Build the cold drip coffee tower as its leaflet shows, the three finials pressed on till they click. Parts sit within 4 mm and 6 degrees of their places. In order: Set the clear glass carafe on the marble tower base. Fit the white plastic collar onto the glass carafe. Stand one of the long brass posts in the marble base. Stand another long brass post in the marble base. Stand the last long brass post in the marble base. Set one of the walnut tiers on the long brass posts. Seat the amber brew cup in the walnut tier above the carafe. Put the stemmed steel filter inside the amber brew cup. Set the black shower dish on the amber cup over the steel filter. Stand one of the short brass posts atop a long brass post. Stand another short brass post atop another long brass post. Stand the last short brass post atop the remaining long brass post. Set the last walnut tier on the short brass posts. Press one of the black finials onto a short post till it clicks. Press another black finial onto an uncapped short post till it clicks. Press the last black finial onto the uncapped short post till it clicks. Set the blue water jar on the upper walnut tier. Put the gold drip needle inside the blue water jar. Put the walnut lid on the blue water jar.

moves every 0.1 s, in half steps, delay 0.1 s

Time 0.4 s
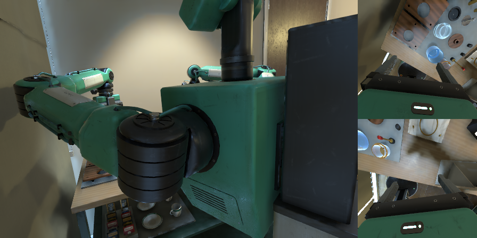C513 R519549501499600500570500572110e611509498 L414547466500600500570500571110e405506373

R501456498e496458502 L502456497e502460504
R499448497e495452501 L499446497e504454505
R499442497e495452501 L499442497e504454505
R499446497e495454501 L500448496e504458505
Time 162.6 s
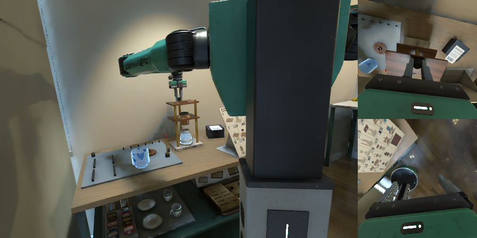C513 R672500488500600501599500483110e721459412 L497538563501600501593499536020e438483490

L497498497
L497492497
hold
hold
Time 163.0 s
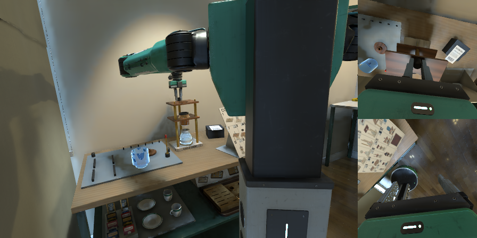C513 R672501489500600500599500484110e721459411 L497538563501600500593500536020e438483490

L500494497
hold
hold
hold
L500500497
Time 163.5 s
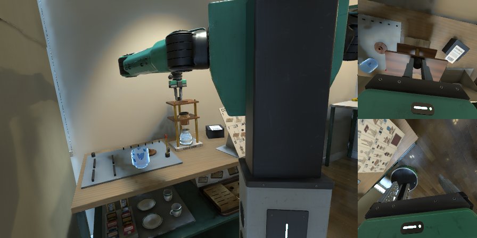C513 R672500489500600501599500484110e721459411 L497538563500600500593500536020e438482490

L500504497500500500513
hold
hold
hold
